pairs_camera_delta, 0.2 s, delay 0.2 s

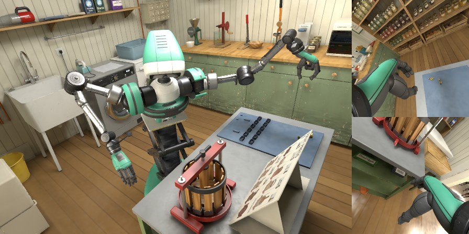R -238 295 1080, 10 86 50, 62 34 -71, 96, tips 15 -12 123, 21 105 125, 4 106 125, -12 107 122, -28 104 102. L 660 -204 1077, 9 86 50, -93 -10 34, 34, tips 15 -22 124, 24 -71 125, 6 -71 125, -10 -40 66, -21 -39 60. Base. Camera 808, -10 -86 -50

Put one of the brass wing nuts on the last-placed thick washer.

R: position x=+0 y=+1 z=+2 rotation rx=+0.1 ry=+0.0 rz=-0.1 thumb thumb_x=+0 thumb_y=+0 thumb_z=+0 index index_x=+0 index_y=+1 index_z=+0 middle middle_x=+0 middle_y=+0 middle_z=+0 ring ring_x=+0 ring_y=+0 ring_z=+0 little little_x=+0 little_y=+0 little_z=+0 | L: position x=+7 y=+16 z=+8 rotation rx=+0.2 ry=-0.1 rz=+0.0 grip=-1 thumb thumb_x=+0 thumb_y=-1 thumb_z=+0 index index_x=+0 index_y=+1 index_z=+0 middle middle_x=+0 middle_y=-1 middle_z=+1 ring ring_x=+0 ring_y=-1 ring_z=-1 little little_x=+0 little_y=+0 little_z=+0 | base forward=+0 left=+0 turn_left=+0.0
